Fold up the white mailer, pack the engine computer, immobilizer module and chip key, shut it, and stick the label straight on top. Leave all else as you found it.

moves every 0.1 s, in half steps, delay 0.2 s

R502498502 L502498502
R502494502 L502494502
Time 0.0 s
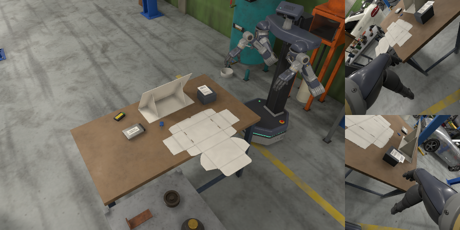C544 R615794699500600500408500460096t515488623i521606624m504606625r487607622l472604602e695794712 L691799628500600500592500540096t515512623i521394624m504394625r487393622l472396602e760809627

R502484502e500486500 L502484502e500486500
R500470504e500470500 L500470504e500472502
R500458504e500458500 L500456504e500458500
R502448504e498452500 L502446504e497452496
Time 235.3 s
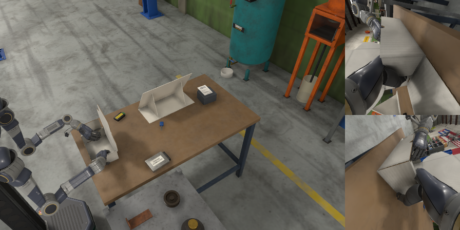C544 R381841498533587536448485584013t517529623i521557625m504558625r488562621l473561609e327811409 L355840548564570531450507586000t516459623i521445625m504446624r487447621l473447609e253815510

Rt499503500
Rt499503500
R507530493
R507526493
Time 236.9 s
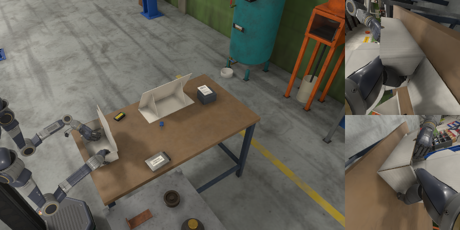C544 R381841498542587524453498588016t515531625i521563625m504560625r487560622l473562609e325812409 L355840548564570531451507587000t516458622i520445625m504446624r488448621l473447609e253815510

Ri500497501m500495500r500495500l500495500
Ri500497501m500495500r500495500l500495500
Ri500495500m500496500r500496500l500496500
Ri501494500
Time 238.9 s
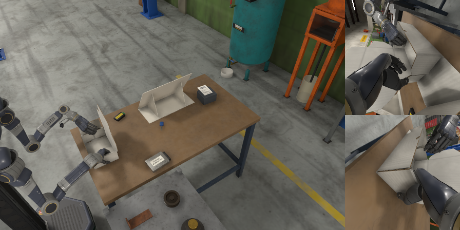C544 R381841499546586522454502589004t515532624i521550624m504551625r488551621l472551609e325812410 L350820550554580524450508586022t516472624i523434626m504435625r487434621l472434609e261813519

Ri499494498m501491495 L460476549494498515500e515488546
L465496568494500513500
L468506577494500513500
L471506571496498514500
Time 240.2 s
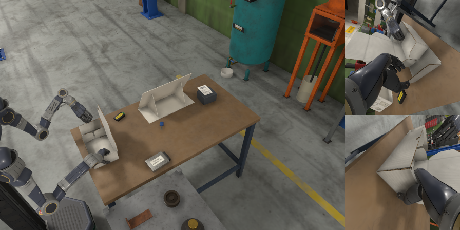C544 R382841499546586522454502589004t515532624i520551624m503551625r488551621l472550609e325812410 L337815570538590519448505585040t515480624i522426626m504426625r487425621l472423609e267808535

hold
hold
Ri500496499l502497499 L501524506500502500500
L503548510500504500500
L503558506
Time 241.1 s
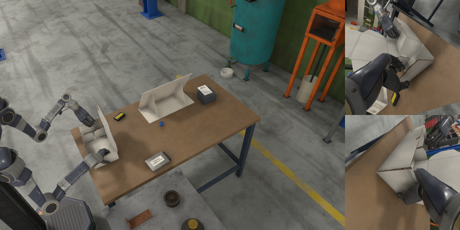C544 R382841499546586522454502589004t515532624i520550625m503551625r488551621l472550610e325812410 L338828571539591518449505586029t515475624i521431626m504431626r487430621l472429609e265810532

L500504498t501491498i500506498m500502499r500504500l500504500
Lt500501500i500502500m500501500
Rt503528488i501498499 Lt500496499i500505499m500504500r500506500l500505500
Lt500501501i500501500r500503500
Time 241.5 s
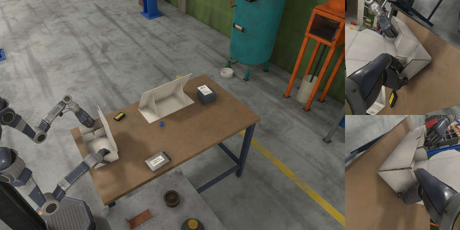C544 R382841499546586522454502589004t515532624i520551624m503551625r488551621l471550609e325812410 L338830571539590518449505586013t515466623i521440625m504436625r487438621l472437609e264810531

Lt500498501i500504500m500504500r500505500l500506500
Li500502501m500504501r500505500l500506500
Lt500496500i500503500m500504500l500506500
Rt503528489m502489494r500496498 Lt500495500i500504500m500505500r500505500
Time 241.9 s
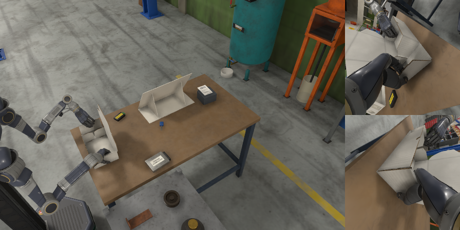C544 R382841499546586522454502589004t515532624i521551624m503551625r488551621l472550609e325812410 L338830571539590518449505586009t515466624i521443625m504441625r487444622l472444609e264810531

Lt500495500i500505500m500505500
Lt500499500i500504500m500505500
Lt500496498i500501499m500501499l500502500
Lt501487495i499505497m500501498r501503499
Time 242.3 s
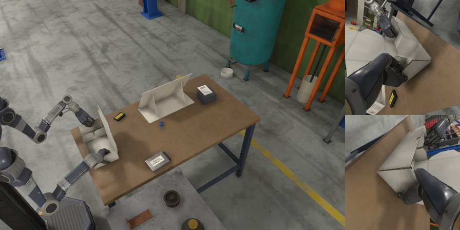C544 R382841499546586522454502589004t515532624i521551624m502550625r487551621l472550609e325812410 L338830571539590518449505586001t515463625i521447626m504447626r487448622l472447609e264810531

Lt502478492i499508496m500503498r501503499
Lt503477491i499510496m500504498r501504498
Rm503488494 L500492496
L503480490502500502500m501504498l501501499
L508470483506500503500
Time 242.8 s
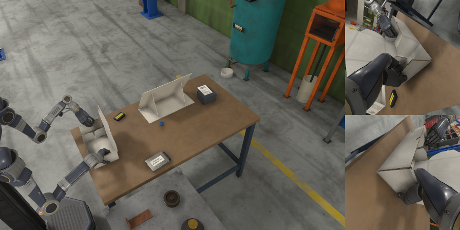C544 R382841499546586522454502589004t515532624i521551624m502550625r487551621l472550609e325812410 L338830571539590518449504586000t515461624i520448625m504447624r487448622l472449610e264810531

Rm500490494 L513462475508500503500
L519456464507500505500
L523454457507500505500
R498512500 L528458449507500505500i500507497
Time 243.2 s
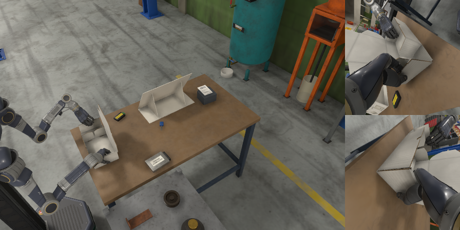C544 R382841499546586522454502589004t516532624i521551624m505550625r487551621l472549609e325812410 L340823567537590522450499586000t515461624i520449624m505447624r487447622l472448609e266809532

L531464443507498505500
L519484464502498500500i500505497r501507497l502503499
L495510507493498495500i500505498m500503498r501508496l503504499
L479530538481498490500t502488496i500503499m500502499r501504498l502502499
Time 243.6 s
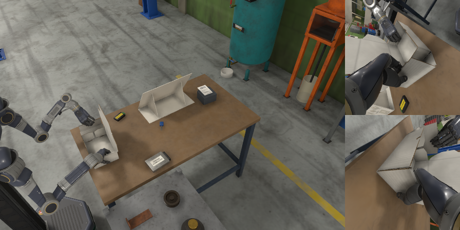C544 R382841499546586522454502589004t516532624i521551624m505550625r487551621l472550609e325812410 L345815557533590528450491586000t514463625i521450624m505447624r487445623l471446610e269809532

Rt502528488r501496498l503496498 L474538545473498487500t500501500i500501500m500501500r500501500l500500499
L479538538472498484500t500502500i500498500m500498500r500498500l500498500
L487530525470500482500t500503500i500497500m500497500r500497500l500497500
L492520515470500484500t500503500i500496500m500496500r500495500l500495500
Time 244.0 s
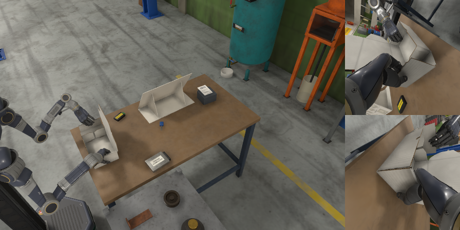C544 R382841499546586522454502589004t516532624i521551624m505551625r487551621l472550609e325812410 L342821564540590516450507586001t514465625i521450624m504447625r487445623l471447609e266809532

L495514511472500484500t501507500i500490501m500491501r500489499l500489500
L497508506474500485500t501514500i500482501m500483501r501484499l500485500
L500506502474498485500t501520500i500475501m500479501r501483499l502475500
L500504500474498485500t500524499i500473500m500479500r501481500l501473499
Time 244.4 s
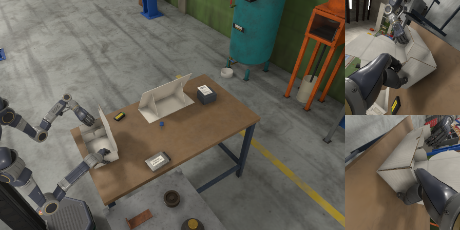C544 R382841499546586522454502589004t516532624i521551624m505551625r487551621l472550609e325812410 L340825567551586496452532582015t514470625i521441625m504439625r487436623l471437609e266809533

L500502496473500487500t500525499i500473500m500478500r500476500l500479497
L503500494477500487500t500525498i500476499m500475500r500478500l501481493
L505498495479500487500i500486499m500479499r500484499l501487494
L505496493481500490500i500493499r500490499
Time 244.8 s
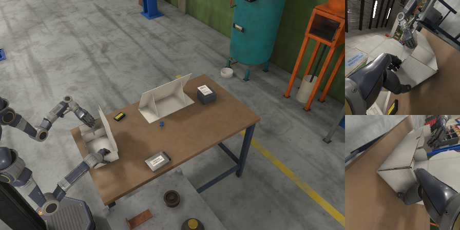C544 R382841499546586522454502589004t516532624i521551624m505551625r487551621l472550609e325812410 L341825566559578480456553573077t515500624i521406626m504410626r488408623l471407608e266809534

L505496493485500492500i500497499r500494499
L503498492491500495500m500499500
hold
hold
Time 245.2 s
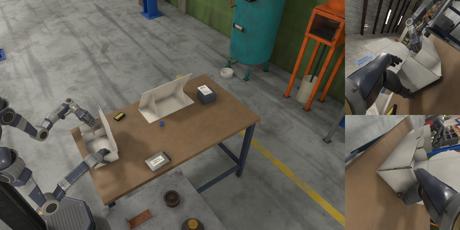C544 R382841499546586522454502589004t516532624i521551624m505551625r487551621l472550609e325812410 L342825565565570470461565565096t515512623i521396625m504394625r488394622l472396602e267809534

hold
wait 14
L504516497498502500500
Rt503529488r501495497l503496498 L509532495496502498500
L511536493498502498500
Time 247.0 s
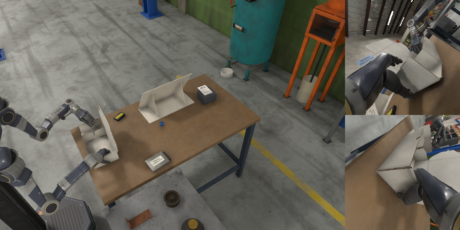C544 R382841499546586522454502589004t516532624i521551624m505551625r487551621l472550609e325812410 L342825564565569469461565565096t515513623i521398625m504393625r488394621l472396602e267808534

L507530491
L508518485
L508504483
L506484487496500498500
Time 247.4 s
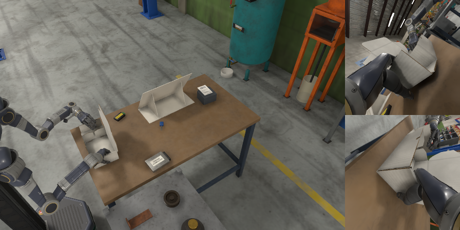C544 R382841499546586522454502589004t516532624i521551624m505551625r487551620l473550609e325812410 L344832563566568467463567564096t515513623i521398625m504394625r488394621l472396602e267808533

L503466492489500495500
L503454492485500492500
L506450487485500492500
L511452477487500492500
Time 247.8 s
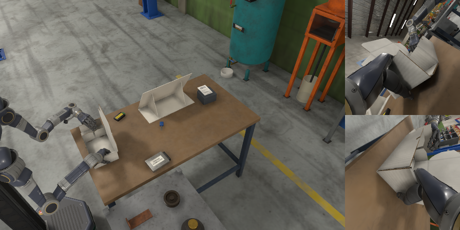C544 R382841499546586522454502589004t516532624i521551624m505551625r487551620l473550609e325812410 L345827560567565464464571561096t515513623i521398625m504394625r488394621l472396602e268809532

L516458472487500492500
L519466464491500495500t501498501
L521472458494500497500t501497501
L524480455
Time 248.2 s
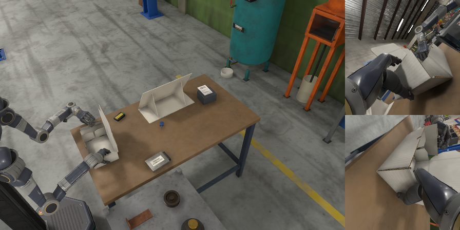C544 R382841499546586522454502589004t516532624i521551624m505550625r487551620l473549608e325812410 L348817555571557458468578553096t514514622i521398625m504394625r488394621l472396602e268810529

L521490458i500502500m500505500r500505500l500503502
L513502473t501498501i500510500m500512500r500512500l500509505
L503514490m500512500r500512500
L498516500i500507498m500512500r500512500l500509504
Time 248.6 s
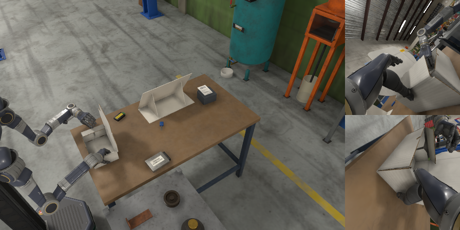C544 R382841499546586522454502589004t516532624i521551624m505551625r487551620l473549609e325812410 L353814547571556457469579552096t514514622i521401626m504397625r488397621l472398604e267811524

L498516504i500508499m500512500r500512500l500509503
L498514504502500502500i500512500m500512500r500512500l500510502
L498514504508500503500t501495501i500502500m500499500r500504500l500505501
L498514500517500508500t501491503i500499500m500496500
